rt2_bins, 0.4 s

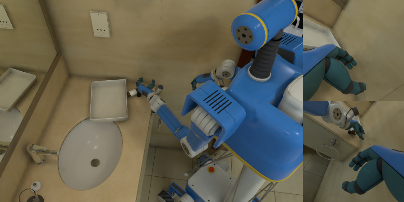R 357 -126 112, 0 0 -100, 92 38 0, 41, tips 15 19 124, 24 75 125, 7 75 125. L 642 9 67, 56 -80 -22, -81 -59 4, 50, tips 15 -14 124, 21 -79 125, 4 -79 125. Base. Camera -215 756 1274, 47 -42 -78, -67 -74 0

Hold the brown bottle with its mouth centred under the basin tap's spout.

0 128 128 128 128 128 128 146 128 128 128 128 128 128 128 128 128 125 144 147 150 167 80 152 129 121 127 128 133 127 128 130 128 128 128 128
